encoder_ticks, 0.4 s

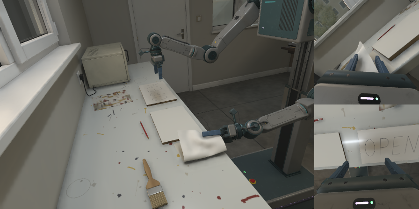R joints 48 0 68 0 -116 0, 725 -240 184, 0 0 -100, 0 -100 0, 110. L joints 0 5 82 -50 14 10, 653 247 39, 98 -18 1, -13 -71 -70, 52. Torso joints 915. Camera 949 892 565, -15 -88 -45, -97 22 -11
2595,2048,2818,2047,732,2048,110,2049,2109,2985,1484,2203,2164,52,915

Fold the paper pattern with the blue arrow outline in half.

2595,2048,2818,2047,733,2048,110,2046,2097,2992,1449,2201,2397,66,915
